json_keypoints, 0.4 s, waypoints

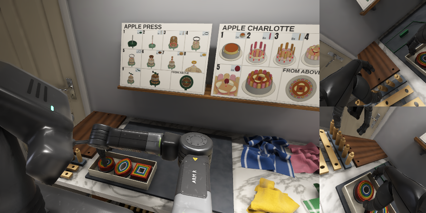R 433 181 937, 5 4 -100, 86 50 6, 71, tips 15 3 124, 24 90 125, 6 89 125, -10 41 61, -22 40 56. L 432 382 1005, 1 -1 -100, -100 3 -1, 63, tips 15 -7 124, 24 -86 125, 6 -86 125, -10 -40 66, -21 -39 60. Base. Camera -76 -231 1505, 83 27 -48, 30 -95 -2
{"right": {"points": [426.8, 175.9, 1056.4, 393.3, 158.3, 933.8, 472.1, 203.8, 939.6], "thumb": [14.7, 3.4, 124.1], "index": [23.8, 89.8, 125.1], "middle": [6.2, 89.3, 125.0], "ring": [-10.4, 41.3, 61.4], "little": [-21.6, 39.6, 56.0]}, "left": {"points": [430.9, 382.9, 1124.8, 389.8, 383.0, 1004.5, 473.2, 380.9, 1005.0], "thumb": [14.8, -7.3, 124.1], "index": [23.6, -85.5, 125.4], "middle": [6.3, -85.8, 125.4], "ring": [-9.9, -40.5, 65.8], "little": [-21.5, -38.8, 59.9]}, "base": [0.0, 0.0, 0.000]}

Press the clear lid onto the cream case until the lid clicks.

{"right": {"points": [426.7, 176.7, 1068.5, 393.2, 159.0, 945.9, 471.9, 204.6, 951.7], "thumb": [14.8, 3.4, 124.1], "index": [23.8, 89.6, 125.1], "middle": [6.1, 89.3, 125.0], "ring": [-10.4, 40.3, 64.7], "little": [-20.8, 38.7, 59.9]}, "left": {"points": [430.7, 383.1, 1124.9, 389.6, 383.2, 1004.6, 473.4, 381.1, 1005.2], "thumb": [15.0, -7.5, 124.1], "index": [23.6, -85.7, 125.4], "middle": [6.2, -86.0, 125.4], "ring": [-10.1, -40.4, 64.9], "little": [-21.3, -38.7, 60.0]}, "base": [-0.1, -0.1, 0.000]}
